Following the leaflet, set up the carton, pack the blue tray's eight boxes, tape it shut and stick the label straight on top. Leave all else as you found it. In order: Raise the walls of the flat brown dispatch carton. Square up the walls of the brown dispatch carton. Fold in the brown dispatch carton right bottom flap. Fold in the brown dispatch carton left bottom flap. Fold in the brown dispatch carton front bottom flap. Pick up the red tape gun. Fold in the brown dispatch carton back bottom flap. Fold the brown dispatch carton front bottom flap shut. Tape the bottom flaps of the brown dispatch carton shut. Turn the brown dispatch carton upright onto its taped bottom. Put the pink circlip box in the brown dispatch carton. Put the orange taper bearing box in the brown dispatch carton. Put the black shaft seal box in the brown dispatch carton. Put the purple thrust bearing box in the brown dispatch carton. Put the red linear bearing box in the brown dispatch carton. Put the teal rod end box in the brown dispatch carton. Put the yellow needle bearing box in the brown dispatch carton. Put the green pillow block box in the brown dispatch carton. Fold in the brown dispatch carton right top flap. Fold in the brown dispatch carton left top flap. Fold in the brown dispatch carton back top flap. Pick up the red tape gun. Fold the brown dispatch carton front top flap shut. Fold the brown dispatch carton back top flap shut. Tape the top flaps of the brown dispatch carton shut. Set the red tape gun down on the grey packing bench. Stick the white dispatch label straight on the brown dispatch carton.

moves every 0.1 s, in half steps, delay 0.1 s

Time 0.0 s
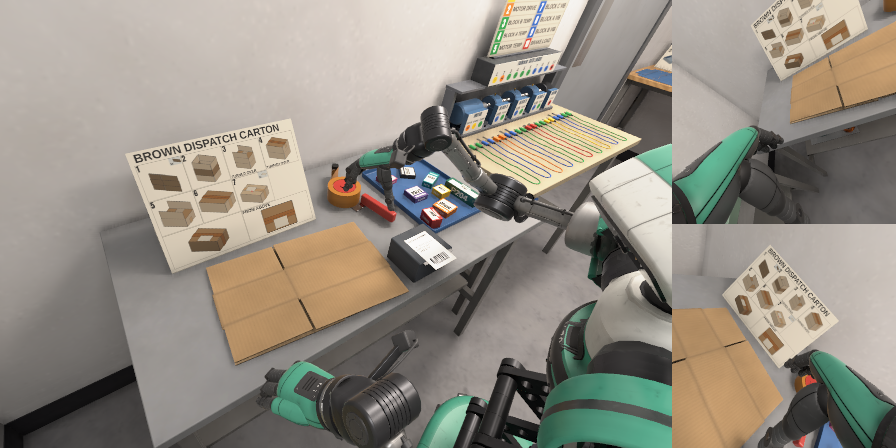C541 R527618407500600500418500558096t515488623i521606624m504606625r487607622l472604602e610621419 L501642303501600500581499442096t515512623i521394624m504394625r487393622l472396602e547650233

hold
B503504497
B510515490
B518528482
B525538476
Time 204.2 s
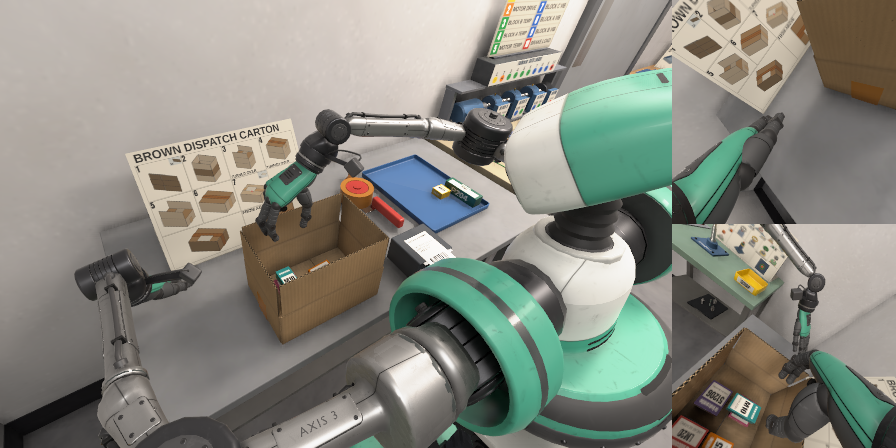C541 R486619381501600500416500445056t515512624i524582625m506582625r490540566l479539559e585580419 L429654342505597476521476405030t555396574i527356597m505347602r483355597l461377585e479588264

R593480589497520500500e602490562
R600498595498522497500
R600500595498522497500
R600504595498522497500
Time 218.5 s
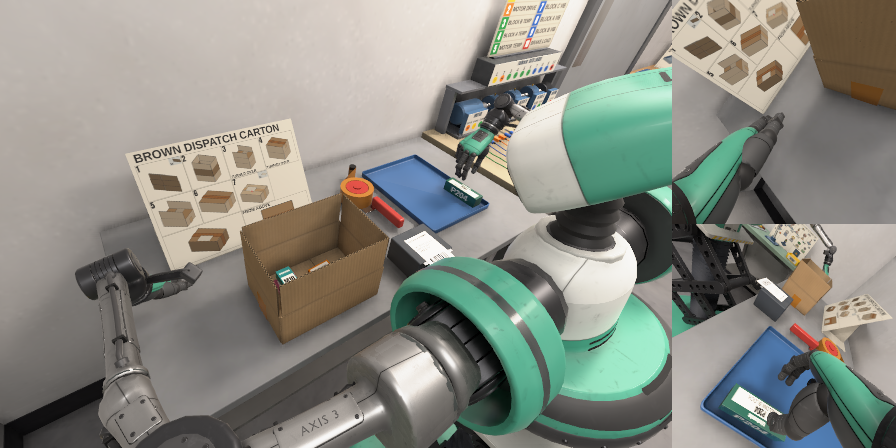C541 R618648487500600498420499440046t515516625i524577625m506577625r490540566l479539560e666599429 L429654343505597476521476405030t555396574i527356597m505347602r483355597l461377585e479588264

R504510505
hold
hold
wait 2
R501510502t500496500i500504500m500504500
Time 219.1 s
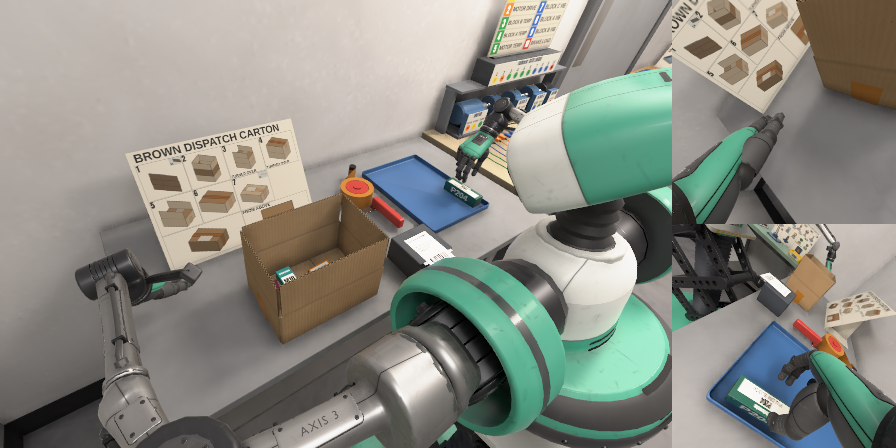C541 R619651488501600499420500439046t515516625i524577625m506577625r490540566l479539560e665600430 L429654343505597476521476405030t555396574i527356597m505347602r483355597l461377585e479588264

R501522504501502502500e498500501
R501536504
R501544502
R500548500
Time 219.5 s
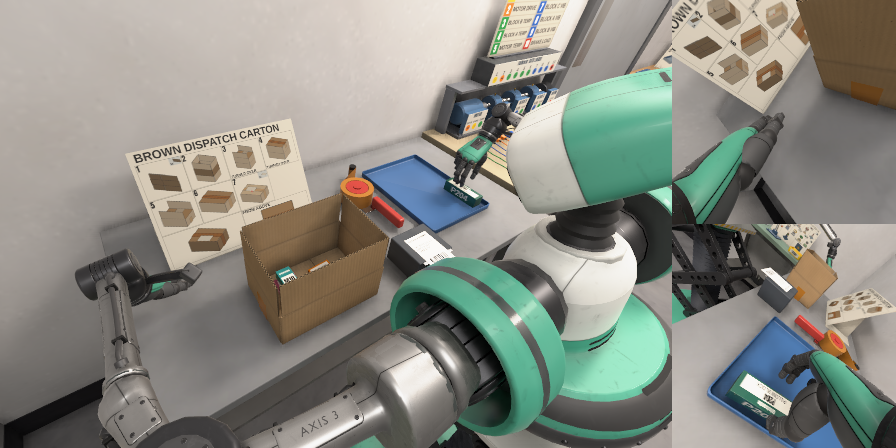C541 R619656489500600499420500440054t515513625i524581625m506581625r490540566l479539560e664600430 L429654343505597476521476405030t555396574i527356597m505347602r483355597l461377585e479588264

R500542500
R500528500
R502516499
hold
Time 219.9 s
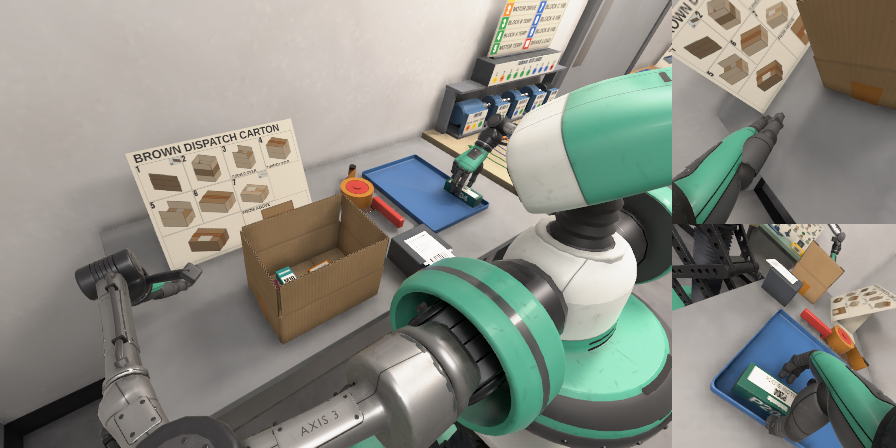C541 R619664489500600499420500440054t515512625i524581625m506581625r490540566l479539560e663604430 L429654343505597476521476405030t555396574i527356597m505347602r483355597l461377585e479588264

hold
Rt500504500i500497500m500497500
Rt500506500i500495500m500495500
Ri500495500m500495500
Rt500505500i500495500m500495500
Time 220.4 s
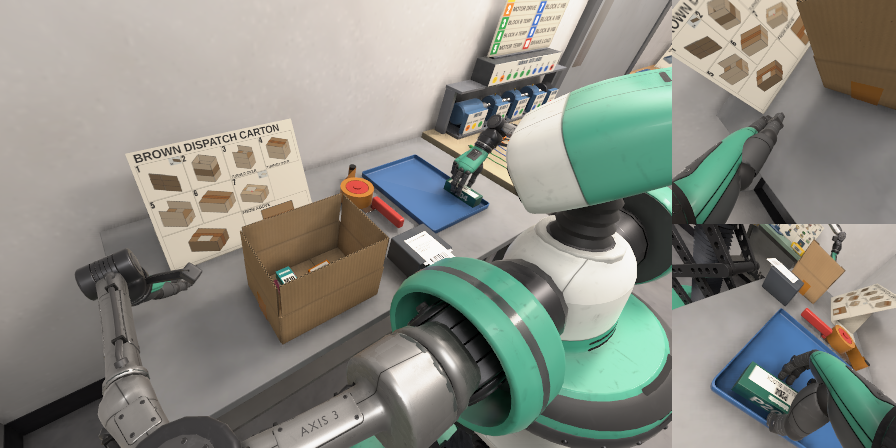C541 R619664489500600499420500440046t515517625i524578625m506578625r490540566l479539560e663604430 L429654343505597476521476405030t555396574i527356597m505347602r483355597l461377585e479588264

Rt500504500i500495500m500495500
Rt500504500i500495500m500495500
Rt500504500i500495500m500495500
Rt500500499i500494500m500495500
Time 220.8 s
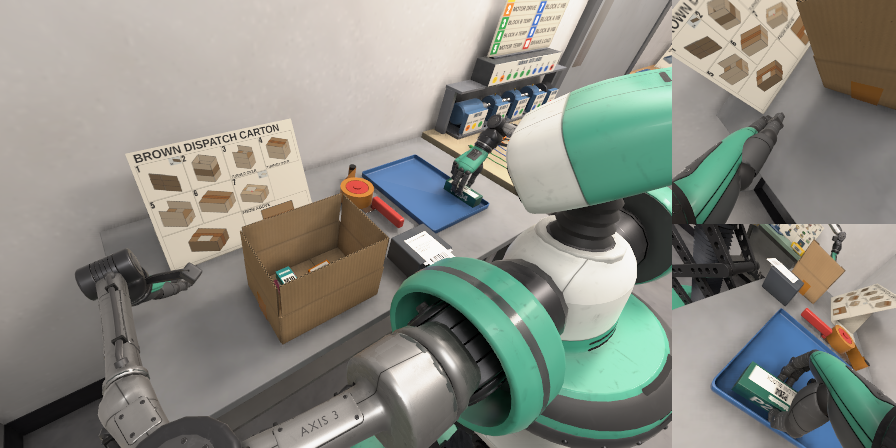C541 R619664489500600499420500440036t515521625i524572626m506572626r490540566l479539560e663604430 L429654343505597476521476405030t555396574i527356597m505347602r483355597l461377585e479588264

Rt500506499i500497499m500497499r500500499
R500500500t501517496i499493498m500493497r500500497l500500498
Rt502528492i498489496m499489495
Rt503529491i498487496m499488495r500500497l501500497
Rt503529491i498486496m499487495r500500497
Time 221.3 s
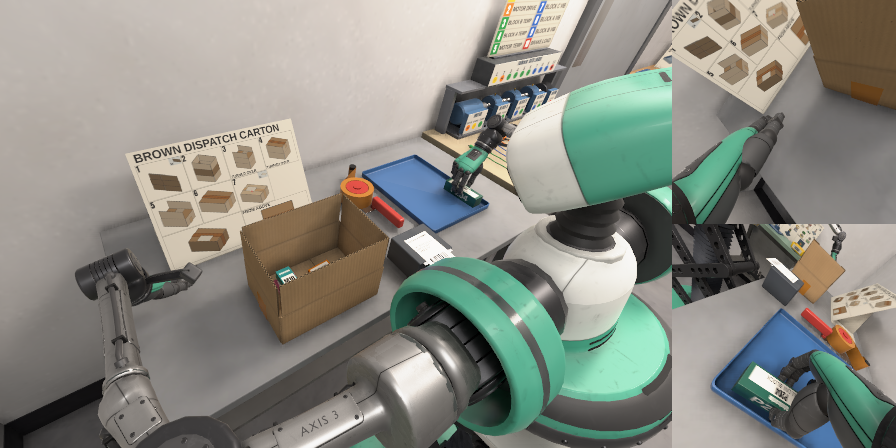C541 R619664489500600499420500440033t515523624i523570625m506570625r490540564l479539558e663604430 L429654343505597476521476405030t555396574i527356597m505347602r483355597l461377585e479588264

R499488498r500500497l501501497
R499472498r500500497
R500450500500500500500r500500497l500500498
R500440500l500500498
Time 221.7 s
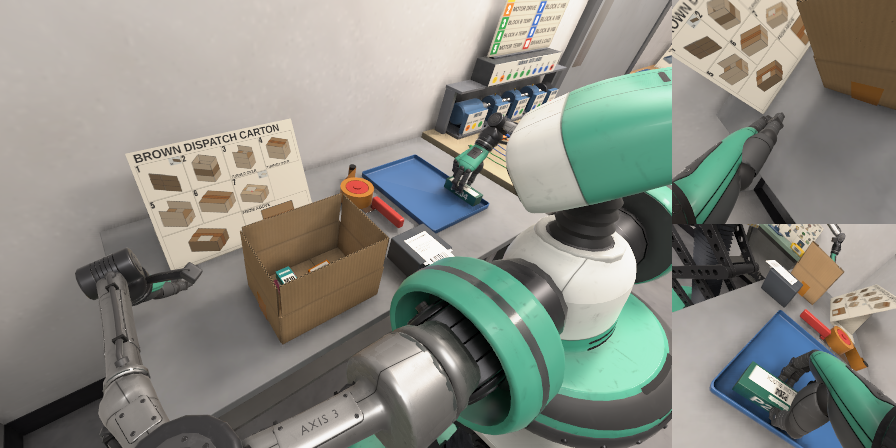C541 R619662489500600499420500440032t515523624i523570625m506570625r490540560l479540554e663603430 L429654343505597476521476405030t555396574i527356597m505347602r483355597l461377585e479588264

R499452498r500501497l500500498
hold
hold
Rt502528491r499501499l500501499
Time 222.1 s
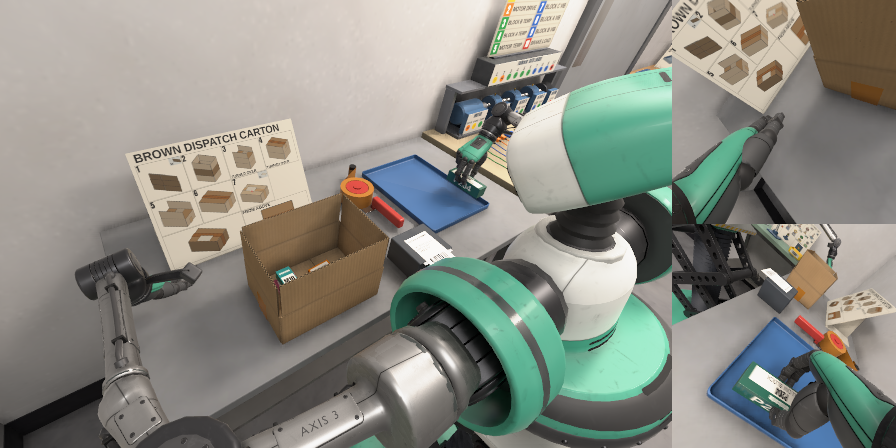C541 R619654489500600500420500440032t515523624i523570625m506570625r491541557l479540552e664601430 L429654343505597476521476405030t555396574i527356597m505347602r483355597l461377585e479588264

R496490495500502500500
R474456477500510500500
R447422455500522500500r500502499l500501499
R422418434500532500500e556470468
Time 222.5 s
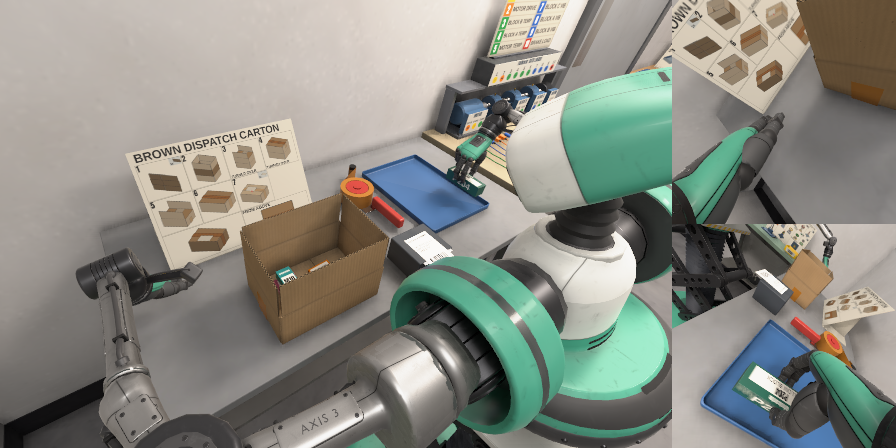C541 R615649486500600499417500444032t515523624i523570625m506570625r490542556l478541551e666600429 L429654343505597476521476405030t555396574i527356597m505347602r483355597l461377585e479588264

R410436421500540500500
R403450416498544501500
R402456417500546503500
R400458418501546502500
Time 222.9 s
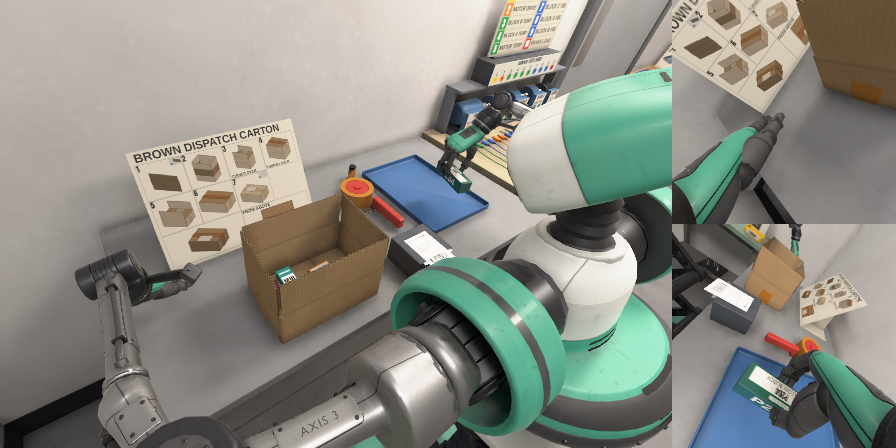C541 R594636468501600500403501474032t515523624i523570625m506570625r490543556l478542551e678595422 L429654343505597476521476405030t555396574i527356597m505347602r483355597l461377585e479588264

R399456417501546502500
R400456415500546503500
R400456415500546503500e476490519
R400456415498546501500e458488531
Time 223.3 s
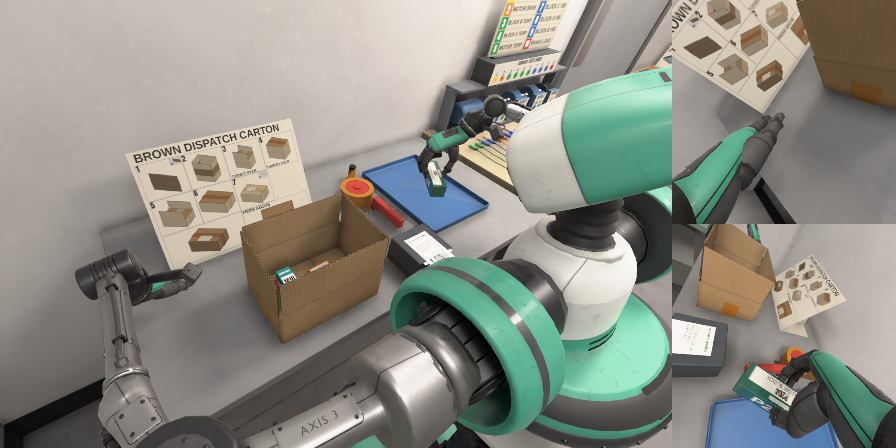C541 R576629453501600500400501503032t515523624i523570625m506570625r490543556l478542551e677594423 L429654343505597476521476405030t555396574i527356597m505347602r483355597l461377585e479588264

R402456417498548501500e437488539
R402456417500548500500e416484546
R400454418501546502500
R402450417501546502500
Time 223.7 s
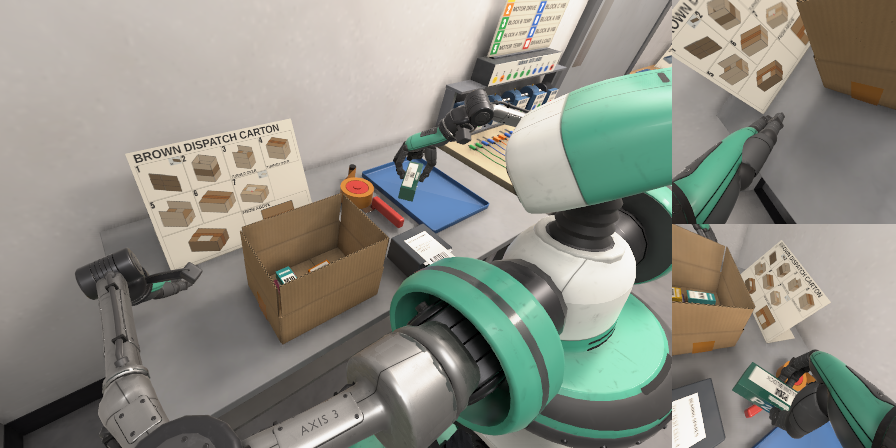C541 R556621436501600500407501535032t515523624i523570625m506570625r490543556l478542551e664591430 L429654343504597476521476405030t555396574i527356597m505347602r483355597l461377585e479588264

R402448417498546501500
R400450415498544501500e345448513
R398458415500540500500e344446496
R399470414500534500500e343454476
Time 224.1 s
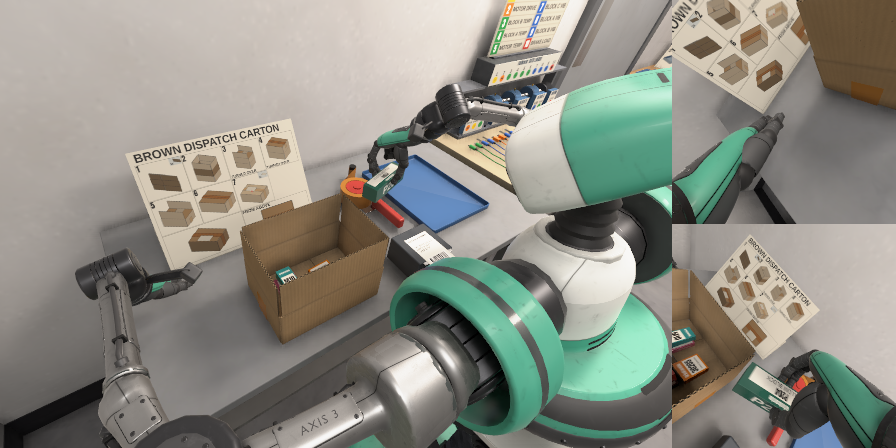C541 R535611419501600499422501563032t515523624i523570625m506570625r490543556l478542551e635584437 L429654343505597476521476405030t555396574i527356597m505347602r483355597l461377585e479588264

R398484412501530502500e352466461
R395498409501526502500e356470443
R397514411501524502500e364482431
R421554432500518500500e401510445
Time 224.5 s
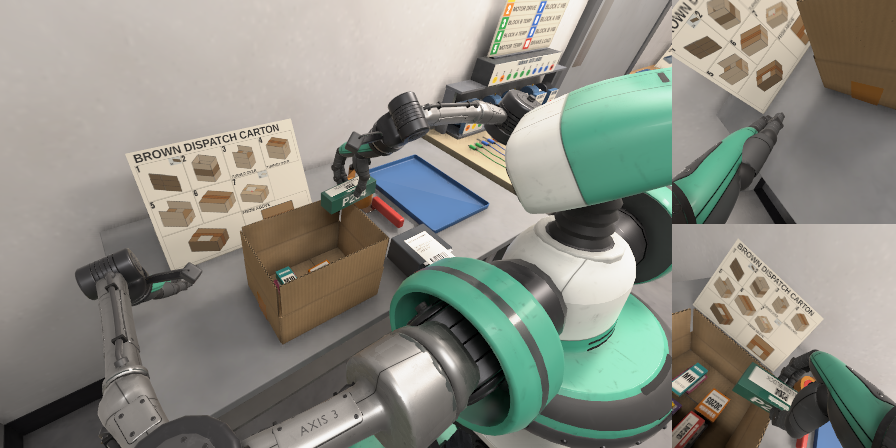C541 R513610401501600499438501578032t515523624i523570625m506570625r490543556l478542551e604576429 L429654343504597476521476405030t555396574i527356597m505347602r483355597l461377585e479588264

R455598459500512500500e445538472
R486632486e479556496
R502644499e496564508
R506644501e502566509
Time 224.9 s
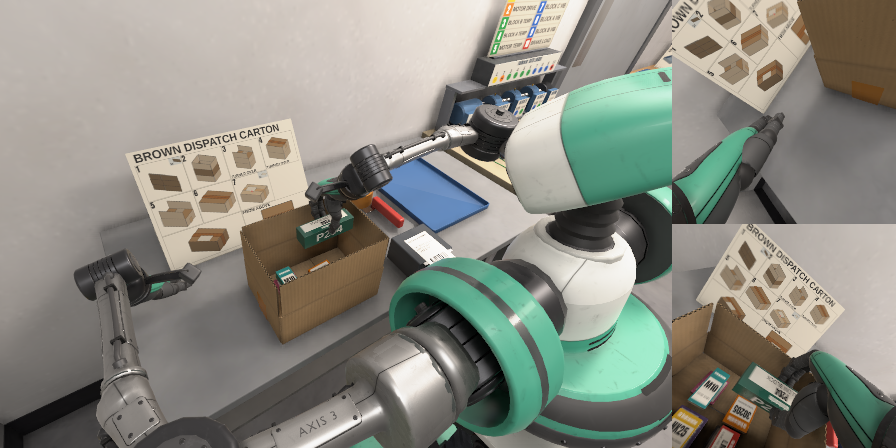C541 R504631393501600500444501583032t515523624i523570625m506570625r490543556l478542551e589581422 L429654343505597476521476405030t555396574i527356597m505347602r483355597l461377585e479588264

R504630499e500560503
R503592498e500542500
R504556499e500526500
R503524500e501512502
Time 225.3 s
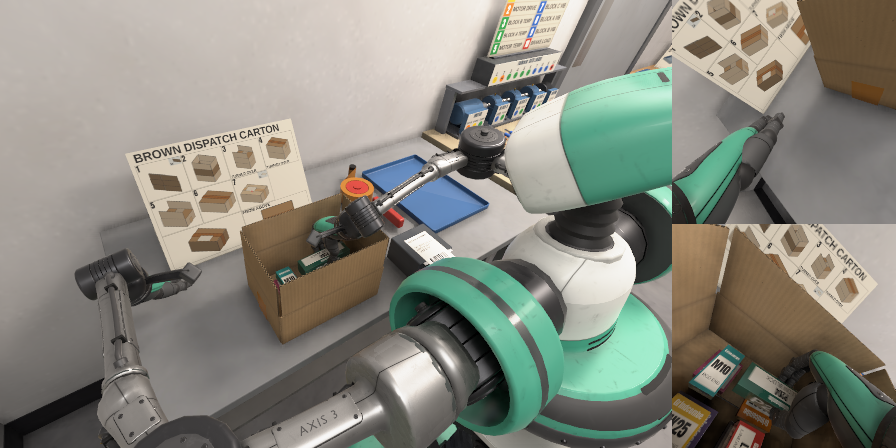C541 R504656393501600499444501583032t515523624i523570625m506570625r490543556l478542551e588594422 L429654343505597476521476405030t555396574i527356597m505347602r483355597l461377585e479588264

R501510502e500506500
Re500502500
R502500499
hold
hold
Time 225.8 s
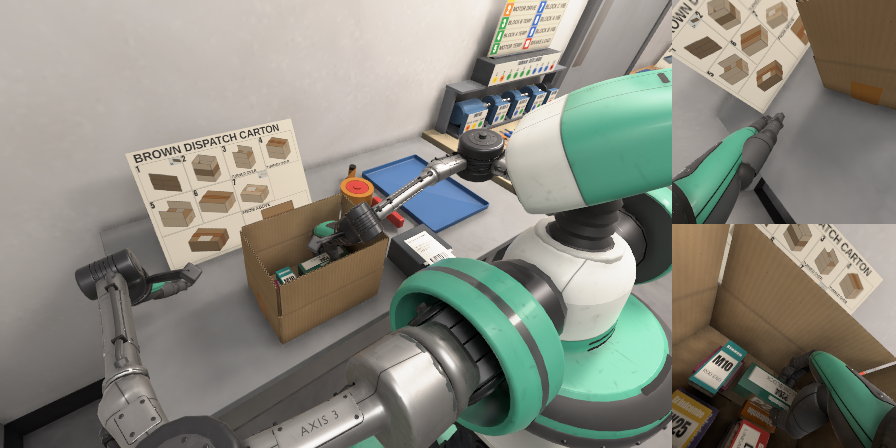C541 R504658393501600500444501583032t515523624i523570625m506570625r490543556l478542551e588595422 L429654343505597476521476405030t555396574i527356597m505347602r483355597l461377585e479588264

R502502499t501515497i500493499m500493498
Rt500499500i500499500m500499500
Ri500501500m500501500
Rt500499500i500502500m500501500
Rt500499500i500502500m500502500
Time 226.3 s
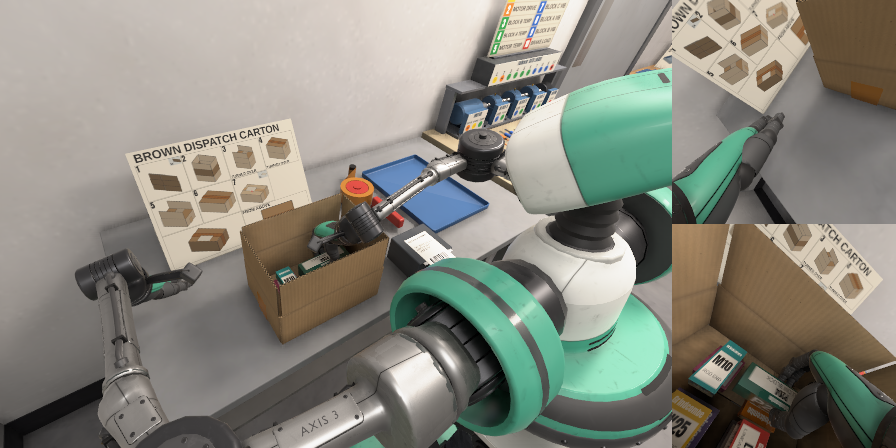C541 R505658393501600500444501583036t515521624i523571625m506571625r490543556l478542551e588595422 L429654343505597476521476405030t555396574i527356597m505347602r483355597l461377585e479588264

Rt500498500i500502500m500502500
Rt500493500i500507500m500508500r500498504l500499503
Rm500507500
Ri500504500m500504500r500498507l501498506
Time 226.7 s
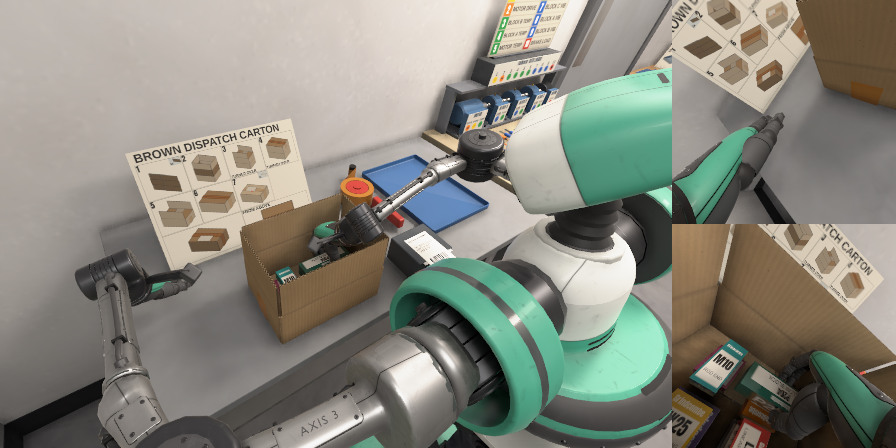C541 R505658393501600499444501583042t514518624i523575625m506575625r490543557l478541551e588595422 L429654343505597476521476405030t555396574i527356597m505347602r483355597l461377585e479588264

Rt501499500l500499503
R500480500r500500504l500500503
R500448500r500500502l500500502
R503424498r500500502
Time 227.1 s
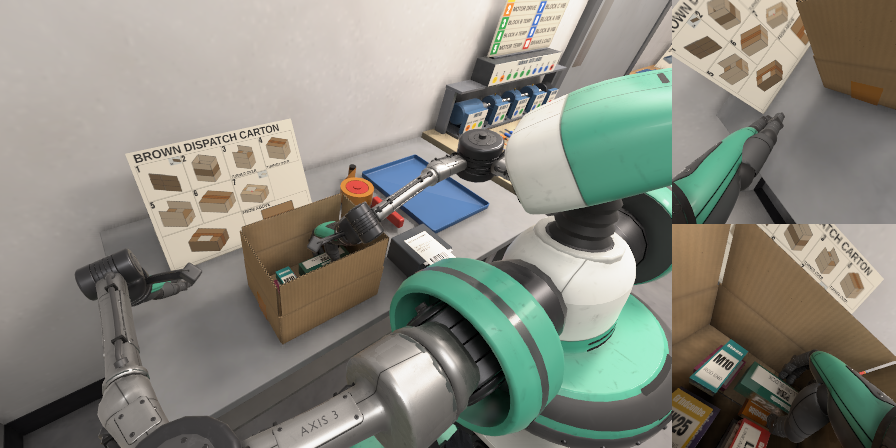C541 R505657393501600499444501583050t515514624i523579625m506580625r490541563l478540556e588595422 L429654343505597476521476405030t555396574i527356597m505347602r483355597l461377585e479588264

R505416491l501500502e504458502
R511420481r500500501e500458497
R515426470e499462496
R522438457l500499501
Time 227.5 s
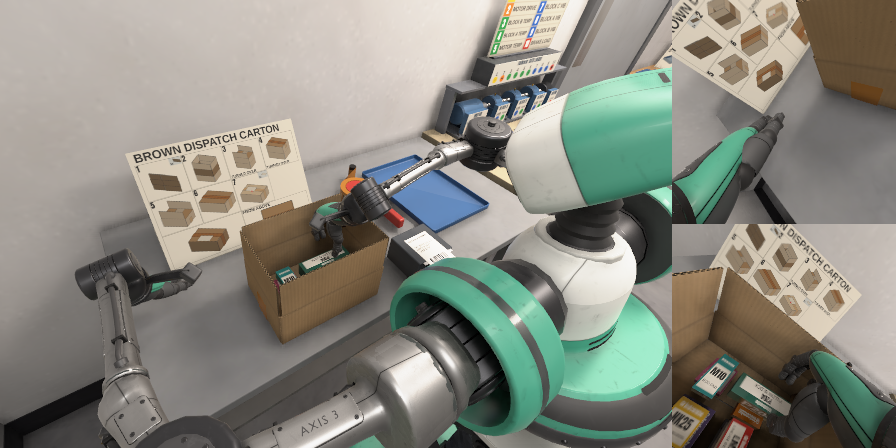C541 R506641391501600499444501583050t515514624i523579625m506579625r490541565l479540559e589587423 L429654343505597476521476405030t555396574i527356597m505347602r483355597l461377585e479588264

R531454445500500500500
R532472450
R522488467
R512498480
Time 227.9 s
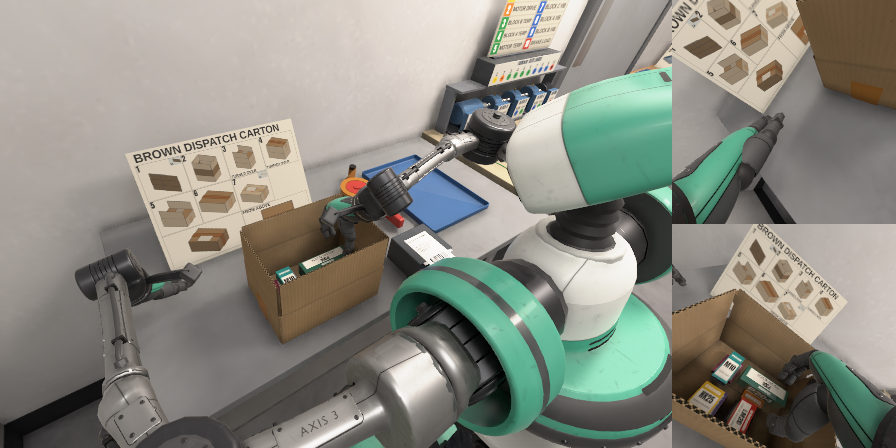C541 R511631382500600500444500583050t515514624i523579625m506579625r490541566l479539560e587583421 L429654343505597476521476405030t555396574i527356597m505347602r483355597l461377585e479588264

R510500484
R509498488e498492497
R505496493e502482499
R497492505e504474499
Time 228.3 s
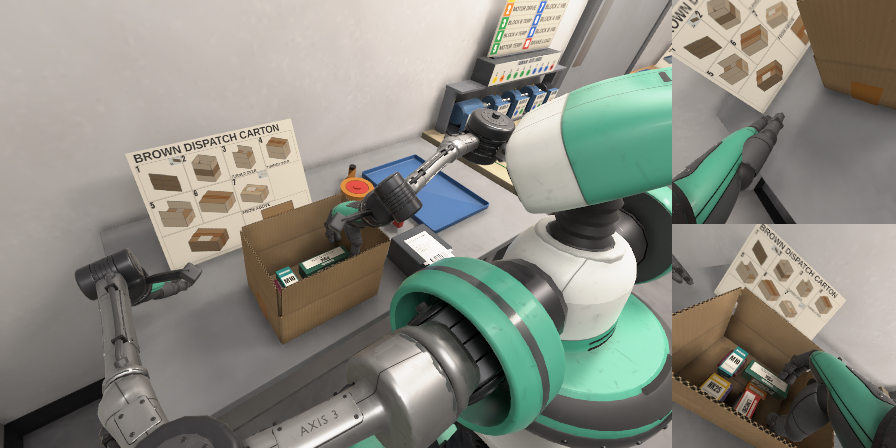C541 R514630378500600499444501583049t515515624i523579625m506579625r490541566l478539560e587582420 L429654343505597476521476405030t555396574i527356597m505347602r483355597l461377585e479588264

R485486522t499498500e508474501
R481484528e506484501
Rt500499500e504494502
R498498504
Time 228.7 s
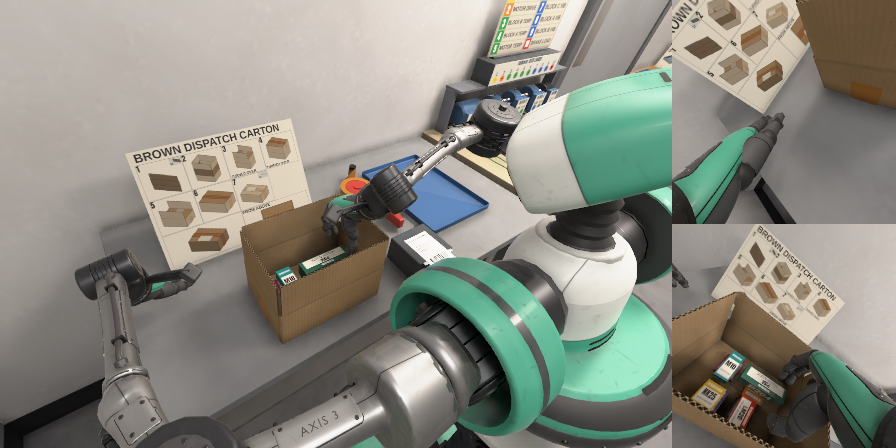C541 R511628381501600500444501583050t515514624i523579625m506579625r490541566l478539560e588578420 L429653343504597476521476405030t555396574i527356597m505347602r483355597l461377585e479588264

hold
hold
R503454520500494503500
R506414543501484507500t500497500i500503500m500503500
